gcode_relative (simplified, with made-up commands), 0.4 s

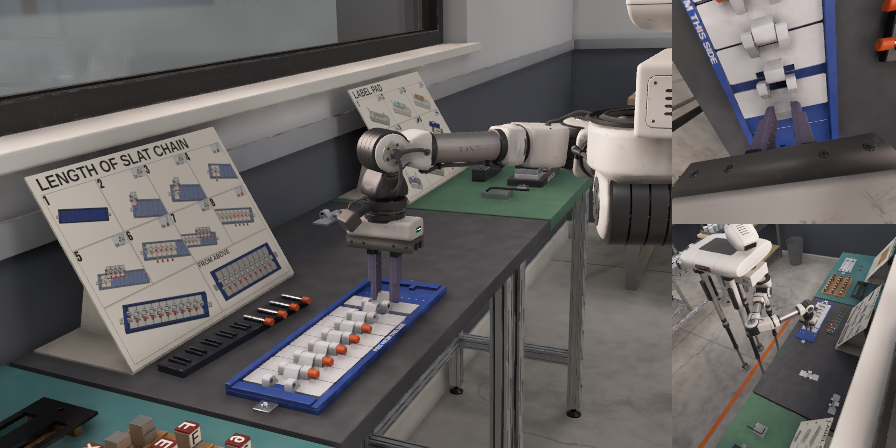R 621 -56 27, 0 5 -100, 100 2 0, 20. Base. Camera 102 991 477, 48 -83 -28, -87 -49 -5

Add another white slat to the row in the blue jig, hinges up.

G91 G1 X2.0 Y8.8 Z-0.4 A0.0 B0.0 C0.0 S9.5
